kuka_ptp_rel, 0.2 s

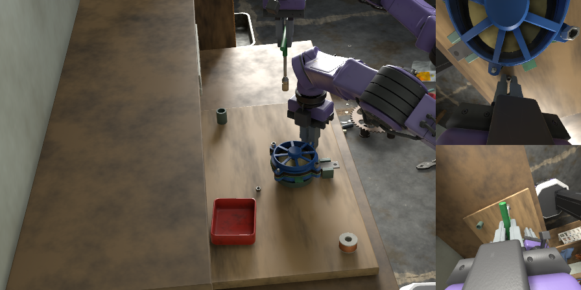R joints 107 67 103 101 -8 -158 -153, 452 -339 215, 0 0 -100, -99 17 0, 11. L joints 124 -18 61 75 -22 -78 151, 406 -164 34, 0 0 -100, 82 -57 0, 10. Torso joints 606. Base. Camera 538 1027 982, 6 -78 -62, -100 -1 -7

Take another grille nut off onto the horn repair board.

R: PTP_REL {A1 0.06, A2 0.00, A3 -0.03, A4 0.04, A5 0.04, A6 -0.01, A7 0.06}
R: GRIP(0.0)
L: PTP_REL {A1 0.03, A2 -0.03, A3 -0.01, A4 0.02, A5 0.01, A6 0.06, A7 0.00}
L: GRIP(20.9)
